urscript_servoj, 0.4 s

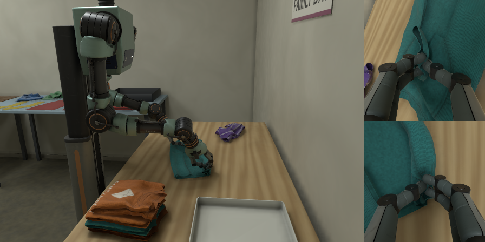R joints -11 -6 97 18 -63 -3, 441 -118 33, 39 36 -85, 92 -15 36, 0, tips 0 -5 143, 12 5 145, -12 6 145. L joints -36 0 106 41 -34 -17, 348 152 38, 65 -37 -67, -76 -31 -57, 0, tips 0 5 144, 12 -6 146, -12 -6 146. Torso joints 856. Base. Camera 344 -1243 565, 0 96 -28, 100 -1 -3
servoj([-0.1986, -0.1122, 1.6874, 0.3107, -1.0989, -0.0547]) # right
rq_move(255) # right
set_thumb([0.000, -0.005, 0.143]) # right
set_index([0.012, 0.005, 0.145]) # right
set_middle([-0.012, 0.006, 0.145]) # right
servoj([-0.6201, -0.0006, 1.8557, 0.7206, -0.5913, -0.2924]) # left
rq_move(255) # left
set_thumb([0.000, 0.005, 0.144]) # left
set_index([0.012, -0.006, 0.146]) # left
set_middle([-0.012, -0.006, 0.146]) # left
set_torso([0.856])
set_base([0.000, 0.000, 0.0000])

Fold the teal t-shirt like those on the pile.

servoj([-0.2192, -0.1154, 1.7010, 0.3104, -1.0931, -0.0600]) # right
set_thumb([0.000, 0.014, 0.132]) # right
set_index([0.012, -0.011, 0.137]) # right
set_middle([-0.012, -0.010, 0.137]) # right
servoj([-0.6516, -0.0084, 1.8681, 0.7354, -0.5786, -0.3185]) # left
set_thumb([0.000, -0.002, 0.140]) # left
set_index([0.012, 0.000, 0.143]) # left
set_middle([-0.012, 0.000, 0.143]) # left
